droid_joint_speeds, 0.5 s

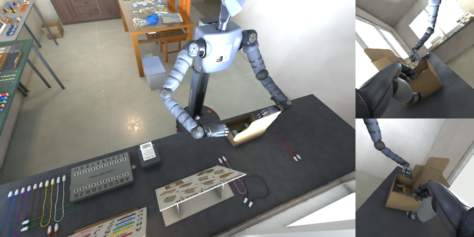R joints 41 48 -53 75 134 -63 -80, 515 -183 109, -7 55 -83, 25 82 52, 35, tips 16 20 124, 21 73 125, 4 68 125, -13 75 122, -28 76 109. L joints 26 28 -19 63 113 -86 -97, 507 160 69, 2 -68 -73, 1 73 -68, 41, tips 15 -20 125, 21 -75 126, 4 -77 126, -12 -75 122, -28 -77 109. Torso joints 728. Base. Camera 929 -693 1012, -55 25 -80, 39 92 2

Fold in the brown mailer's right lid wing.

[0.20, 0.13, -0.14, 0.02, -0.15, 0.14, 0.81, 0.41, -0.001, -0.020, 0.000, 0.000, 0.021, 0.000, 0.000, 0.023, 0.000, 0.000, 0.019, 0.000, 0.001, 0.015, 0.000, 0.00, 0.00, 0.00, 0.00, 0.00, 0.00, 0.00, 0.74, 0.000, 0.000, 0.000, -0.001, 0.002, -0.002, 0.000, 0.006, -0.003, 0.000, 0.000, 0.000, 0.000, 0.000, 0.000, 0.000, 0.000, 0.000, 0.000]
